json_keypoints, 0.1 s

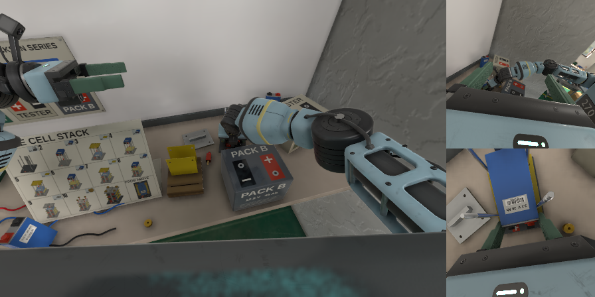R 638 -65 63, 42 -5 -91, -11 -99 0, 69. L 456 192 454, 32 -94 -7, -92 -33 23, 110. Base. Camera 97 -3 635, 65 -2 -76, -4 -100 0
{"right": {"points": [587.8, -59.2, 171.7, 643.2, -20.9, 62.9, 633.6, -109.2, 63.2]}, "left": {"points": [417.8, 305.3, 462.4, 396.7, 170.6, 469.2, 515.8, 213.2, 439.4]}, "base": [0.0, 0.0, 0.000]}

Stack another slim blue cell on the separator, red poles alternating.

{"right": {"points": [588.7, -60.3, 166.7, 645.5, -26.5, 58.9, 636.9, -105.8, 59.0]}, "left": {"points": [417.0, 305.3, 463.0, 395.8, 170.6, 469.8, 515.0, 213.1, 440.2]}, "base": [-0.1, 0.1, 0.000]}
